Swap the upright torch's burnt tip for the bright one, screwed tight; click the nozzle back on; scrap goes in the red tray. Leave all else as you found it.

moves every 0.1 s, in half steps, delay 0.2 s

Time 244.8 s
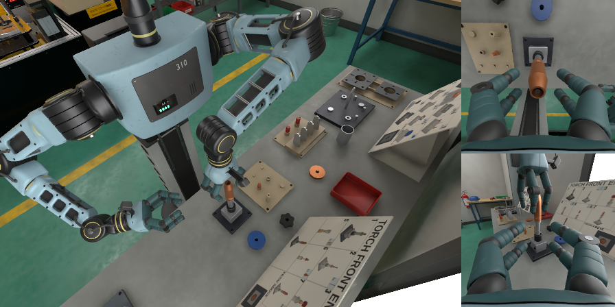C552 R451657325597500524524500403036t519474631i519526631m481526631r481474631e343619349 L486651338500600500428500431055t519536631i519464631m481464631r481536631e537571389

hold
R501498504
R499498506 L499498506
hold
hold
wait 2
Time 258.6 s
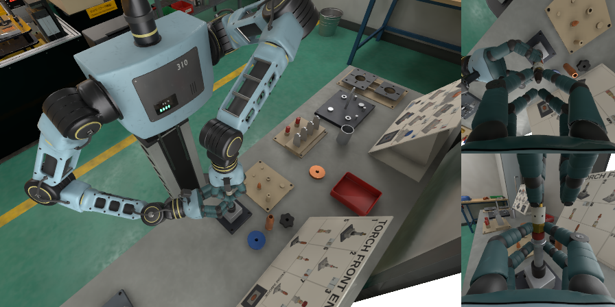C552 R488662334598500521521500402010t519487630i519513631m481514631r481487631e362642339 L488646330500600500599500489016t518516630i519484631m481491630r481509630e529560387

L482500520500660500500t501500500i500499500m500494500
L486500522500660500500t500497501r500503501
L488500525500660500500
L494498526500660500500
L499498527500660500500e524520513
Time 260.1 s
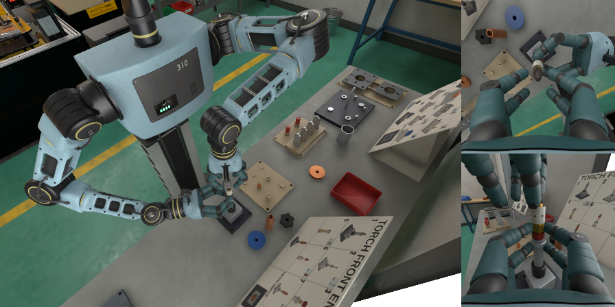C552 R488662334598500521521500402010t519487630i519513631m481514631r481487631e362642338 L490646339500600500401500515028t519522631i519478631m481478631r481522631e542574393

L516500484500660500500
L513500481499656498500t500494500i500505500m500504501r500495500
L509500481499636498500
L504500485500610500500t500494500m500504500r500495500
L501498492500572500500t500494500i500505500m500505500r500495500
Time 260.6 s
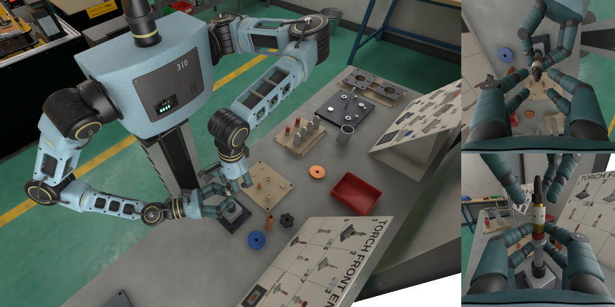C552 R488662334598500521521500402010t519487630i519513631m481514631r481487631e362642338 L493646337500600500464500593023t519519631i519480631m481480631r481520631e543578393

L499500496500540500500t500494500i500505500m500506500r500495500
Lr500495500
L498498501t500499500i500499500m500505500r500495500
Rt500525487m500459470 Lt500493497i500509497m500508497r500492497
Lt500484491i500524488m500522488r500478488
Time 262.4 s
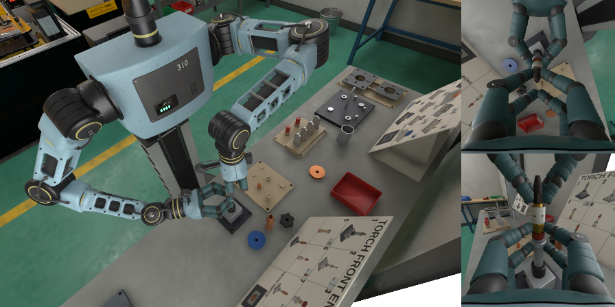C552 R488662334598500521521500402010t519487630i519513631m481514631r481487631e362642339 L493646337500600500459500591007t518510630i519487631m481495628r481505628e543577393

L478496513500340500500
L477496509500338500500
L475498503500338500500
Rt500524488i500459468r500540468 L476498500500338500500
L477498494500340500500
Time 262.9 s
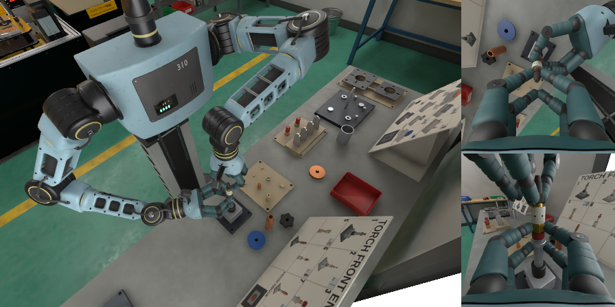C552 R488662334598500521521500402010t519487630i519513631m481514631r481487631e362642338 L489646339500600500401500510007t518510630i519487631m481495628r481505628e541573392

L479498490500340500500e477476484
L484498487500340500500e474474484
L487498485499340498500
L492498481499338498500
L496498481499338498500
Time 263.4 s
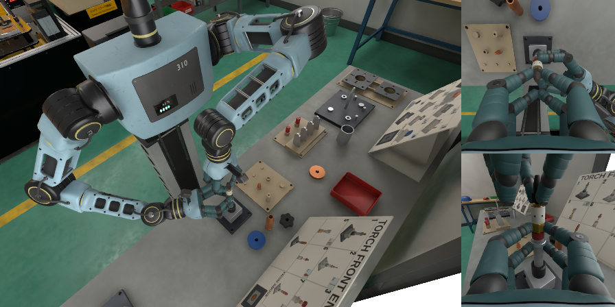C552 R488662334598499521521500402010t519487630i519513631m481514631r481487631e362642338 L485646337500600500442500418007t519510630i519487631m481495628r481505628e536568389

L502498482500338500500
L507498483500340500500
L511498485500340500500
L514498488500340500500e479470498
L516498491500340500500i500530482r500478486
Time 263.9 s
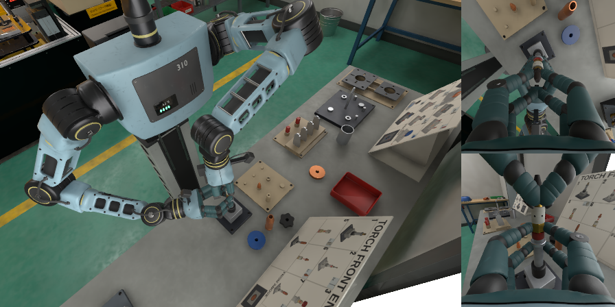C552 R488662334598499521521500402010t519487630i519513631m481514631r481487631e362642339 L485646332500600500543500410007t518510630i519488630m481495628r481505628e532565387

L519498496500340500500
L522498500500340500500
L522498504500342500500
L517498507500362500500t500479489m500522486
L513498508500396500500t500484493i500523488m500517490r500483490
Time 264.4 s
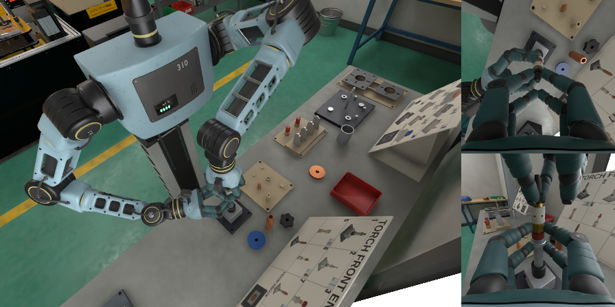C552 R488662334598499521521500402010t519487630i519513631m481514631r481487631e362642339 L489646330500600500600500493006t518511630i519488630m481495628r481505628e528558388

L499498506500476500500t500494498i500508497m500506497r500494497
L487498502500556500500t500501500i500499500m500499500r500501500
L477500502502618499500t500503500i500497500m500497500r500503500
L473500504500648500500t500504500i500495500m500495500r500505500
L473500507500660500500t500509500i500490500m500489502r500511502
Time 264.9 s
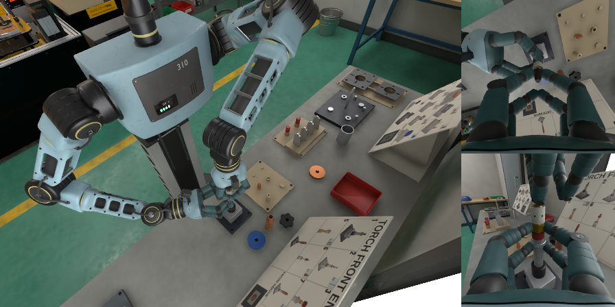C552 R488662334598500521521500402010t519487630i519513631m481514631r481487631e362642339 L490646330500600500597500525010t518513631i519487631m481493628r481507628e528558388

L475500510500664500500t500509499i500493500m500488502r500512502
L479500515500666500500t500507499m500490502r500510502
L482500523500666500500t500502500r500507501
L487500526500666500500m500497501r500504501
L491498528500666500500t500498501m500498501e521520510
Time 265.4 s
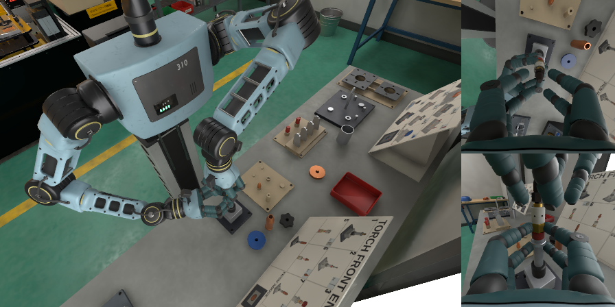C552 R488662334598500521521500402010t519487630i519513631m481514631r481487631e362642339 L486646332500600500569500428029t518523630i519478631m481481630r481519630e531564387

L498498528500666500500e522520511
L502498528500666500500e524520513
L508500526500664500500e526522516
L512500524500666500500e527522518
L517500520500666500500e527526518
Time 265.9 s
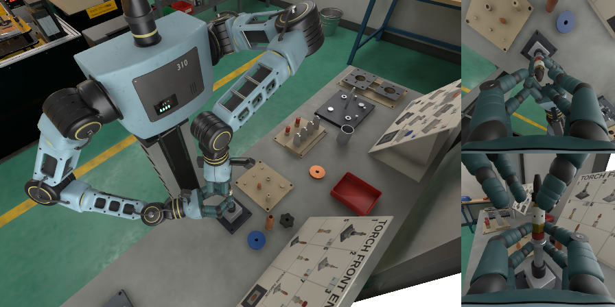C552 R488662334598500521521500402010t519487630i519513631m481514631r481487631e362642339 L485646336500600500467500406027t518522631i519478631m481478631r481522631e536568389

L521500517500666500500e525522519
L522500511500666500500
L525500507500666500500
L524498500500666500500
L523498494500664500500
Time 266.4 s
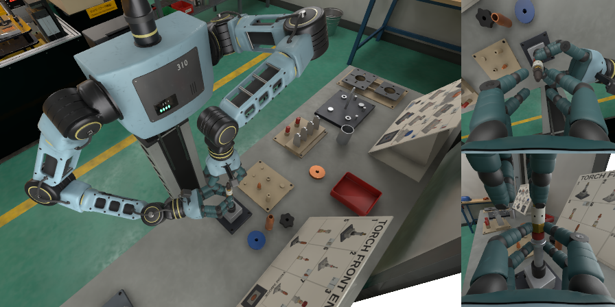C552 R488662334598500521521500402010t519487630i519513631m481514631r481487631e362642338 L488646339500600500401500486027t518522631i519478631m481478631r481522631e541573392

L521498488500664500500
L519500485500666500500e504518499
L513500481500666500500
L510500479500662500500t500494500i500504500m500505500r500495500
L505500482500642500500
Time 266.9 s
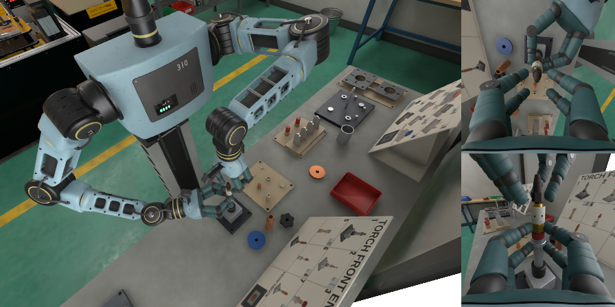C552 R488662334598500521521500402010t519487630i519513631m481514631r481487631e362642338 L493646337500600500443500582027t518522631i519478631m481478631r481522631e543577393

Rt500523489 L501500484500614500500t500494500i500504500m500505500
L499498491500574500500t500494500i500504500m500505500r500495500
Lt500494500i500504500m500505500r500495500
Li500504500m500505500
Lt500499499i500504500m500505500r500495500
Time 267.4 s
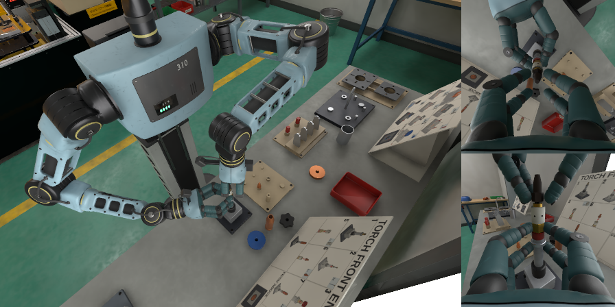C552 R488662334598500521521500402010t519487630i519513631m481514631r481487631e362642339 L494646334500600501519500598014t518513631i519483631m481484631r481516631e542579392

Li500504500
Lt500490496i500511496m500511495r500489496
L498500504499492498500t500482492i500521489m500521488r500480489
L498500511499452498500t500478489i500528484m500525484r500475484
L497498517500404500500t500481491i500525486m500520488r500481488
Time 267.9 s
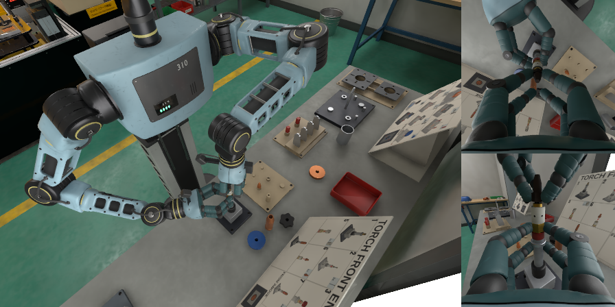C552 R488662334598500521521500402010t519487630i519513631m481514631r481487631e362642339 L494646334500600501523499597008t518511631i519486631m481493629r481507630e542579392

L493498522500364500500t501483492i500524488m500518490r500483490e505482511
L490498524500346500500i500523488m500517490e500476507
L484498523500338500500t500484492m500516491r500484491
L480498521500336500500t500485493i500522489r500485491
L477498516500334500500m500515492
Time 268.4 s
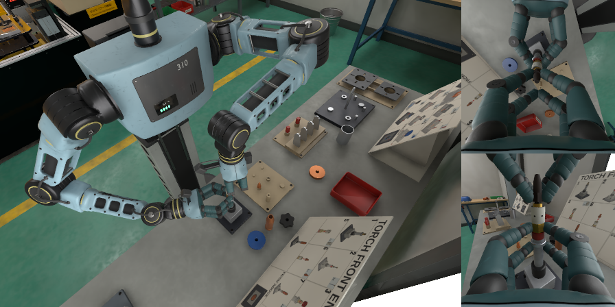C552 R488662334598500521521500402010t519487630i519513631m481514631r481487631e362642339 L493646337500600500456500590007t519510631i519487631m481495628r481505628e542576393

L476498512500334500500r500485492
L475498506500334500500
L474498501500334500500e481476487
L475498496500334500500
L476498490499334498500
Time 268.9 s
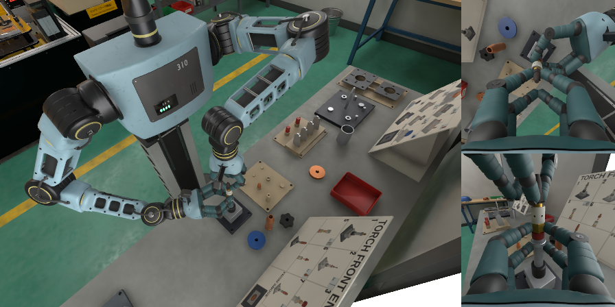C552 R488662334598499521521500402010t519487630i519513631m481514631r481487631e362642339 L489646339500600500400500502007t518510631i519487631m481495628r481506628e540573392

L481498487500334500500
L483498483499334498500
L489498481500332500500
Rm500459469r500541467 L492498479500334500500e472474485
L500498478500334500500
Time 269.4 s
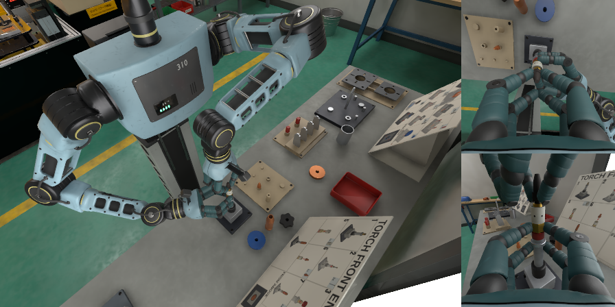C552 R488662334598499521521500402010t519487630i519513631m481514631r481487631e362642339 L485646336500600500453500412007t518510631i519487631m481495628r481506628e536569388

L505498479499334498500
L509498481499334498500
L514498485499334498500
L519498489500334500500
L520498493500334500500
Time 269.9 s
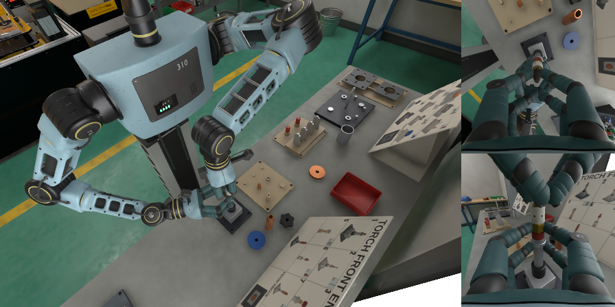C552 R488662334598499521521500402010t519487630i519513631m481514631r481487631e362642339 L486646332500600500557500418007t518510631i519487631m481495628r481506628e531564387

L522498500500332500500
L522498504500338500500e480462509
L519498506500358500500t500486494i500521489m500514492r500486492e482464510
L513498508499394498500t500489495i500516492m500511494r500489494
L501498504499474498500t500496499i500506498m500504498r500496498
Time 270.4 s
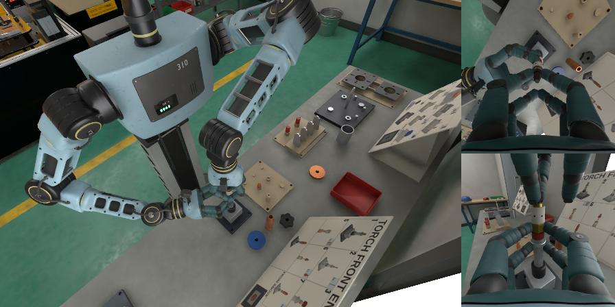C552 R488662334598499521521500402010t519487630i519513631m481514631r481487631e362642339 L490646330500600500599500513007t518510631i519487630m481495628r481506628e528558388

L488498501500554500500t500501500i500499500m500499500r500501500
L477498499500616500500t500503500i500497500m500497500r500503500
L474500501500646500500t500504499i500495500m500495500r500505500
L475500506500656500500t500510499i500489500m500488501r500511501
L475500510500660500500t500511499i500493500m500488502r500511502
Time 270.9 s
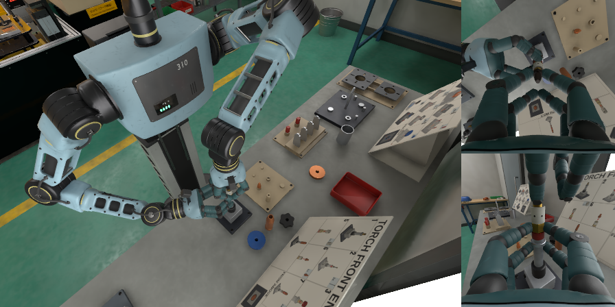C552 R488662334598499521521500402010t519487630i519513631m481514631r481487631e362642339 L489646330500600500600500508013t518514631i519485631m481493629r481508629e528559388

L479498515500660500500t500508500i500497500m500490502r500510502
L480498521500662500500t500502500m500494501
L486498525500662500500t500498501
L491500526500662500500
L497500527500662500500r500501500
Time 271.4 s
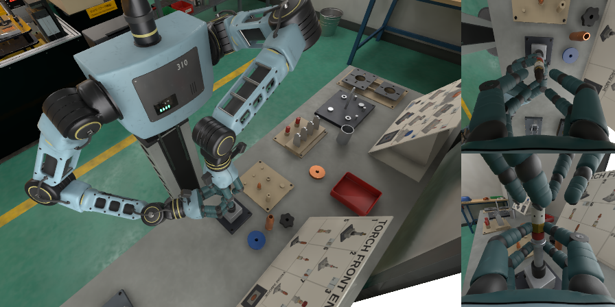C552 R488662334598499521521500402010t519487630i519513631m481514631r481487631e362642339 L485646332500600500555500417030t518524631i519478631m481480630r481520631e532565387

L499500527500662500500
L506498525500662500500e526520516
L510500525500662500500e524518517
L517498520500662500500e525518519
L518500519500662500500e525522519
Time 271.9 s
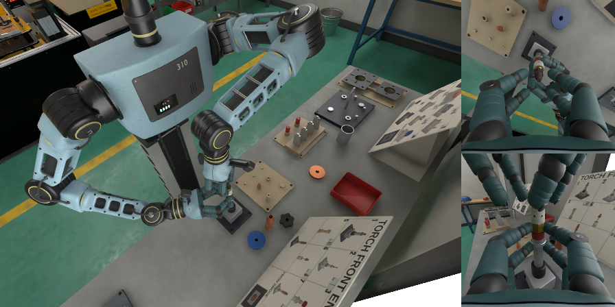C552 R488662334598499521521500402010t519487630i519513631m481514631r481487631e362642339 L485646337500600500453500412027t518522631i519478631m481479631r481522631e537569390

L521498512500662500500e525524519
L523500508500662500500e520522515
L524500500500662500500
L524500496500662500500
L523500491500662500500
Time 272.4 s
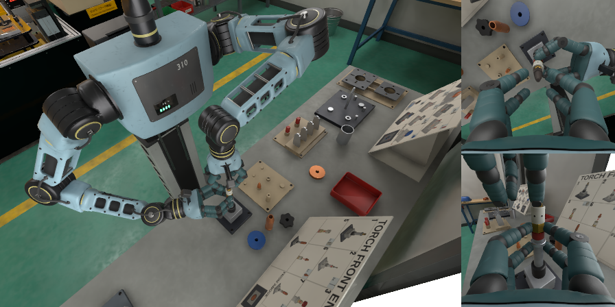C552 R488662334598500521521500402010t519487630i519513631m481514631r481487631e362642339 L489646339500600500400500500027t518522631i519478631m481479631r481522631e541573393

L518500487500662500500
L516498484500662500500
L511498480500658500500t500494499i500504500m500504500r500496500
L507498483499638498500e494508492
L501500484499612498500t500495500r500496501e493506490
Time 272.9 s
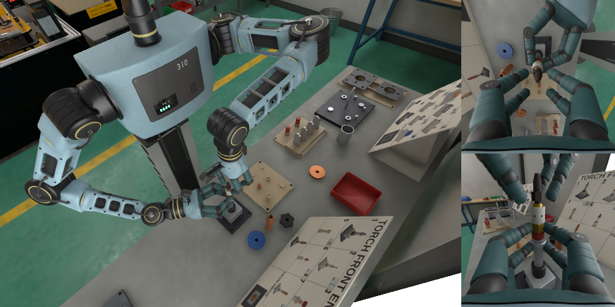C552 R488662334598499521521500402010t519487630i519513631m481514631r481487631e362642339 L493646337499600500452500588027t518522631i519478631m481479631r481522631e543578393

L500500490499574498500t500496500i500504500m500504500r500496500
Lt500496500i500504500r500495500
Lt500495500m500504501r500494500
Lt500496500i500504500m500504500r500495500
Lt500501500i500504500m500504500r500496500
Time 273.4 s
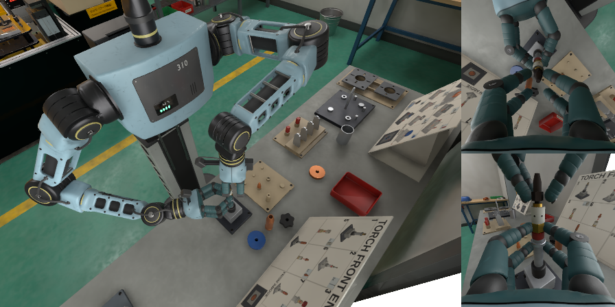C552 R488662334598499521521500402010t519487630i519513631m481514631r481487631e362642339 L494646334500600500511500599013t518514631i519484631m481484631r481515631e542579392

Rt500522490i500459467r500541466 Li500504500m500504500
L498498504500492500500t500493497i500508497m500509497r500491496
L498498511500452500500t500481491i500522488m500522488r500477487
L497498519500406500500t500473485i500534477m500533477r500466476
L493498525500368500500i500535476
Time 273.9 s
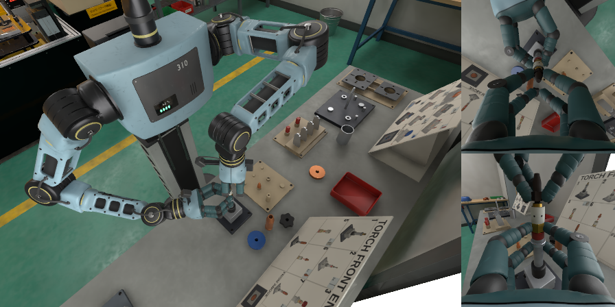C552 R488662334598499521521500402010t519487631i519513631m481513631r481487631e362642339 L494646334500600500506500600008t518512630i519488631m481494629r481505629e542579392

L488498525500348500500t500476487i500534477m500528480r500472480
L484496523500342500500t501477488m500527481r500473481e498480504
L479496519500338500500i500533478e497478502
L477496516500338500500t501478488i500532479e491474497
L474498511498338501500t500478488m500526482r500474482
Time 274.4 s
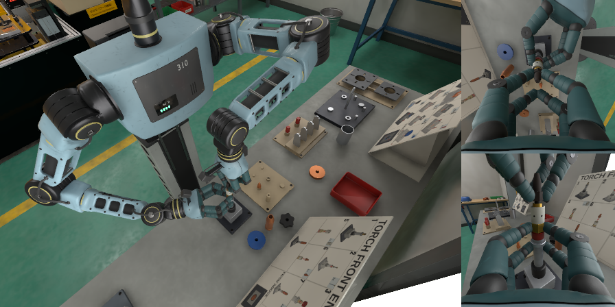C552 R488662334598499521521500402010t519487631i519513631m481513631r481487631e362642339 L492646338500600500423500564006t519511630i519488630m481494628r481504628e542576393

L472498505500338500500i500531480r500475483
L473498499500338500500t500479489i500532480m500525483
L474496494500336500500
L476496490500338500500e476476483
L480498485500338500500
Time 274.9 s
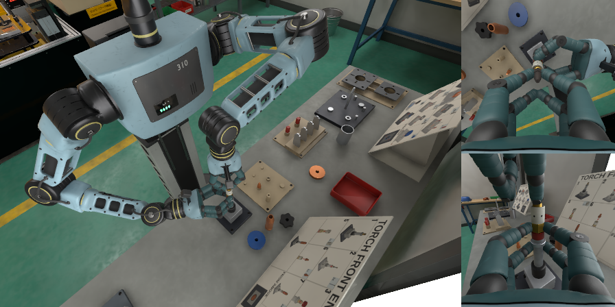C552 R488662334598499521521500402010t519487631i519513631m481513631r481487631e362642339 L487646339500600500407500462006t519511630i519488630m481494628r481504628e539572391

L483498483499338498500
L488498479499338498500
L494498477499338498500
L500496478497336500500
L505496479497338500500e477474492
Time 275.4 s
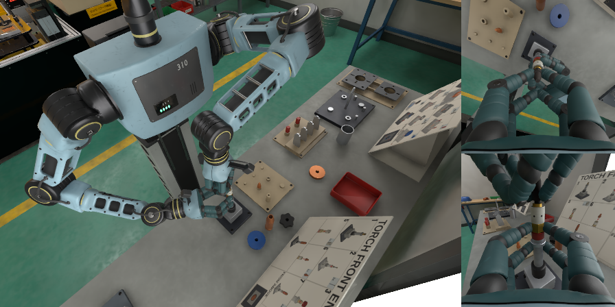C552 R488662334598499521521500402010t519486631i519513631m481513631r481487631e362642339 L484646335500600501489501401006t519511630i519488630m481494628r481504628e534568388

R497498502 L511496480498338501500e478472496
L515498482500338500500
L518498487500338500500
L521496492500338500500
L523496498500338500500
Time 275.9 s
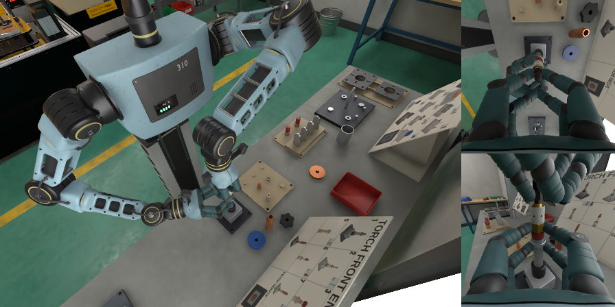C552 R488662334598499521521500402010t519486631i519513631m481513631r481487631e362642338 L487646331500600500582500443006t519511630i519488630m481494628r481504628e530563387

L524496503500340500500
L519496506500360500500
L513496508500396500500t500484492i501524486m500519488r500481488
L501498504499476498500t500494498i500509497m500507497r500493497
L488498501502556499500t500501500i500499500m500499500r500501500
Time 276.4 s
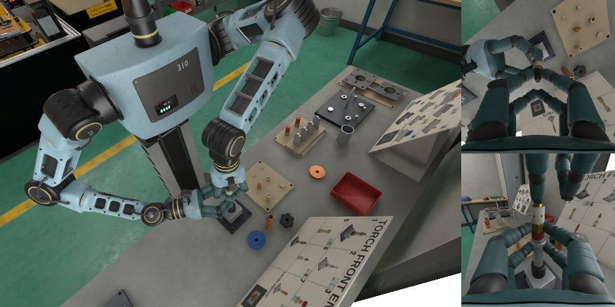C552 R488662334598499521521500402010t519486631i519513631m481513631r481487631e362642338 L491645330499600500593501536006t519511630i519488630m481494628r481504628e528557389

L478498500502616499500t500503500i500497500m500497500r500503500
L474498501500646500500t500504500i500495500m500495500r500505500
L475498506500658500500t500509500i500490500m500489501r500512501
Rt500523489i500460468m500460470r500542465 L475498510498662501500t500510500i500493500m500489502r500513502
L477500516500664500500t500507500m500491502r500511502
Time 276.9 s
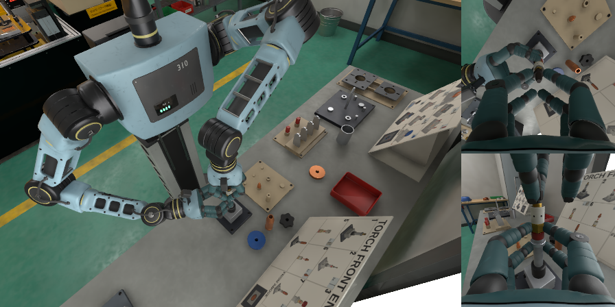C552 R488662334598500521521501402010t519486631i519512630m481513631r481486631e362642338 L488645330500600500597500476018t519517631i519483631m481488629r481510629e530561387

L480500521500664500500t500501500m500494501
L486500525500662500500r500504501e518520505
L489498527498662501500
L495498528498662501500
L501500529500664500500
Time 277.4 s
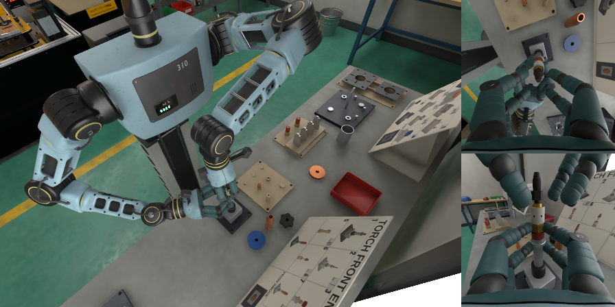C552 R488662334598500521521501402010t519486631i519513630m481513631r481487631e362642338 L485645333500600500525500403028t519522631i519478631m481478631r481521631e533566387

L507500527500664500500
L511500526500664500500
L515498521500662500500
L520498518500662500500e523516518
L522498511500664500500
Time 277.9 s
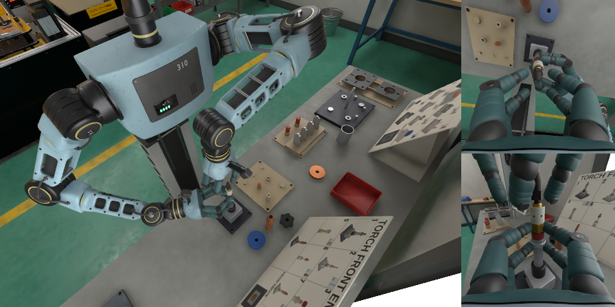C552 R488662334598500521521501402010t519486631i519513630m481513631r481487631e362642338 L486645338500600500426500433028t519522631i519478631m481478631r481522631e538571390

L525500507500664500500
L524500503500664500500
L524500496500664500500
L520500491500664500500
L518498487500664500500
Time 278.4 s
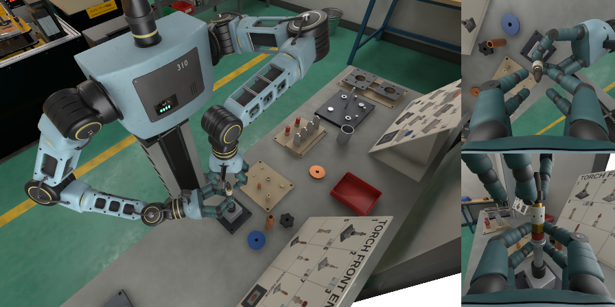C552 R488662334598500521521501402010t519486631i519513630m481513631r481487631e362642338 L491645339500600500406500534028t519522631i519478631m481478631r481522631e542575393

L515498482500662500500e503518498
L511498480500658500500t500496500i500504500m500504500r500495500e498512494
L506500481500640500500
L501500484500612500500t500496500i500504500m500504500r500495500
L499500491500574500500t500496500i500504500m500504500r500495500
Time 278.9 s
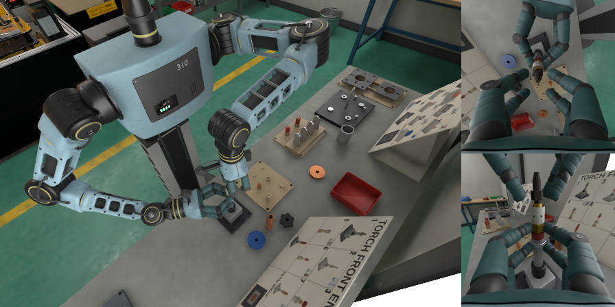C552 R488662334598500521521501402010t519486631i519513630m481513631r481487631e362642339 L494645335500600500483500599023t519519631i519481631m481480631r481519631e542578393

Lt500496500i500504500m500504500r500495500
Lt500496500i500504500m500504500r500495500
Lt500496500i500504500m500504500r500495500
Lt500496500i500504500m500504500
Lt500501500i500504500m500504500
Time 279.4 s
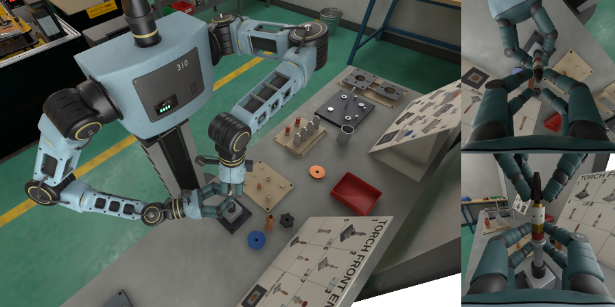C552 R488662334598500521521501402010t519486631i519513630m481513631r481487631e362642339 L494645334500600501515499599012t519514631i519486631m481486631r481512631e542579392

L500498503498492501500t500491496i500515494m500514494r500485493
L498498511500452500500t500480489i500529483m500528483r500471482
L498498518499406498500t500474485i500536474m500533476r500466474
L494498523499368498500i500535476m500529479r500471478
L489496527500348500500t500475486i500536474m500530478r500470477e501478509
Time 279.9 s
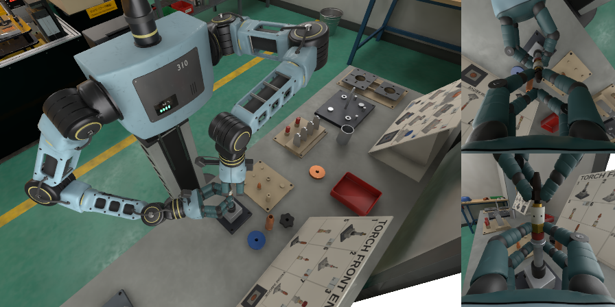C552 R488662334598499521521501402010t519486631i519512630m481513631r481487631e362642339 L494645335500600500497500600006t519511630i519489630m481494628r481504628e542579392

L486496525500340500500t500474485i500537472m500531476r500469475
L480496521500338500500
L475496517500336500500
L475496513498336501500
L471496508498336501500
